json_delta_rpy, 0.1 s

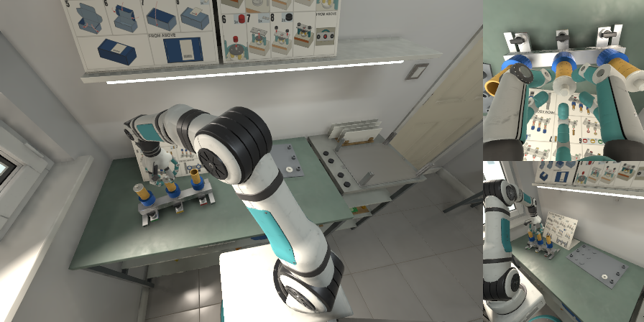R 500 410 221, 0 1 -100, 73 68 0, 49, tips 0 -32 147, 31 -10 147, 20 27 147, -19 26 147, -31 -10 147. Base. Camera 19 176 816, 65 -12 -75, -18 -98 0

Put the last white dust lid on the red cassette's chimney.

{"arm": {"position": {"x": 0.8, "y": -3.9, "z": 9.7}, "rotation": {"roll": 0.0, "pitch": 0.0, "yaw": -0.5}, "grip": 0.33}}
